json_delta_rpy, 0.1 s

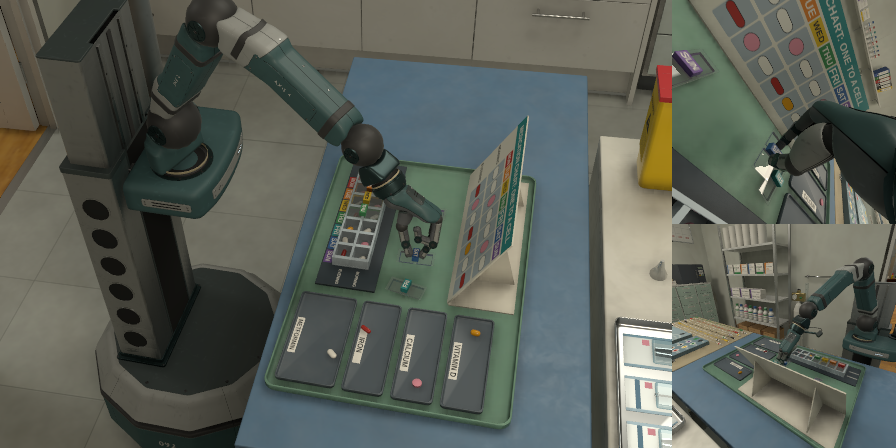R 623 -224 53, 1 -31 -95, 100 2 0, 3, tips 15 31 125, 16 55 126, 6 44 69. Base. Camera 780 -1377 1275, -19 69 -70, 97 23 -3

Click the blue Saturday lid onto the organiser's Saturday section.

{"arm": {"position": {"x": -9.6, "y": 2.0, "z": 2.5}, "grip": 0.01}}
